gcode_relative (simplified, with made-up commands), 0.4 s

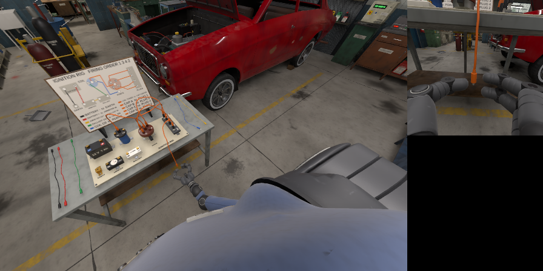R 637 -59 684, 96 21 -19, 21 -98 0, 26, tips 0 -25 159, 15 24 160, -15 23 160. Base. Camera 120 -38 1722, 56 -26 -79, -43 -90 0

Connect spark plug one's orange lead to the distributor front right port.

G91 G1 X29.3 Y9.6 Z-2.6 A0.4 B-1.0 C0.0 S25.9
